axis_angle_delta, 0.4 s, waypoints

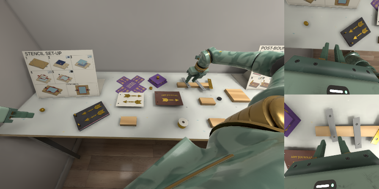R 397 -641 77, 22 -7 -97, -40 -92 -2, 40. L 583 221 170, 34 -33 -88, -70 -71 0, 19. Base. Head -34 47. Camera 126 -45 538, 56 -38 -73, -57 -83 0

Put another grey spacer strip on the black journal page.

right position: -0.2 -0.7 -0.4; rotation: -0.94 0.26 -0.22 1.3; gripper: 3.7
left position: 0.0 0.0 0.0
base: 0.0 0.0 0.0
